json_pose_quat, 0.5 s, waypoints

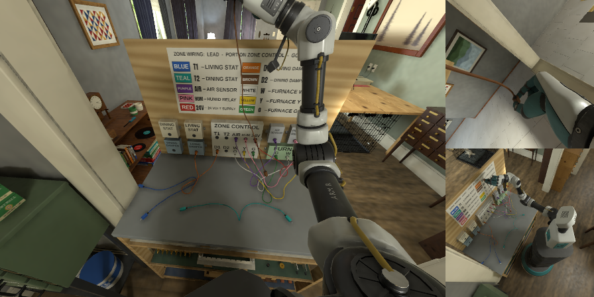R 568 -310 1624, 95 8 29, -19 91 38, 1, tips 15 36 123, 16 59 125, 7 45 63, -10 43 56, -22 42 51. Base. Head -25 39. Camera 72 -39 1556, 70 -32 -63, -42 -91 0
{"arm": {"position": [0.568, -0.310, 1.624], "rotation": [0.781, 0.096, 0.586, 0.193], "gripper": 0.001, "thumb": [0.015, 0.036, 0.123], "index": [0.016, 0.059, 0.125], "middle": [0.007, 0.045, 0.063], "ring": [-0.010, 0.043, 0.056], "little": [-0.022, 0.042, 0.051]}, "base": [0.000, 0.000, 0.000], "head": [-0.432, 0.680]}

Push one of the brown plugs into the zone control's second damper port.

{"arm": {"position": [0.565, -0.313, 1.624], "rotation": [0.781, 0.097, 0.586, 0.193], "gripper": 0.000, "thumb": [0.016, 0.044, 0.120], "index": [0.017, 0.050, 0.122]}}
